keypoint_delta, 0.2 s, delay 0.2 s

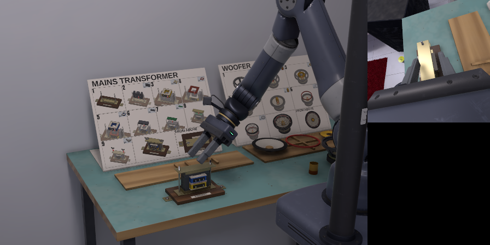R 35 578 1348, -65 68 -33, -46 0 89, 43. Base. Camera 689, 0 33 94, 100 0 0

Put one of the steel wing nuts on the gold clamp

R480473557580555534572555518 B500500500
